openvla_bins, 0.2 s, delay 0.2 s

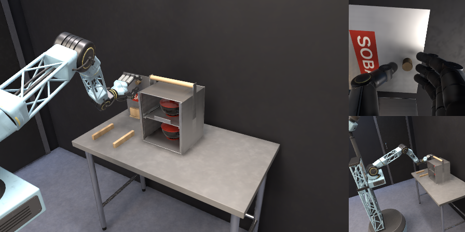R -227 -190 1607, 55 -40 74, -3 -89 -46, 42, tips 0 -34 176, 30 30 178, 0 31 178, -30 30 178. Base. Camera 1561, -2 -89 -46

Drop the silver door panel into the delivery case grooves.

128 128 129 128 128 128 51 128 130 128 128 126 128 128 127 128 128 126 128 128 128 128
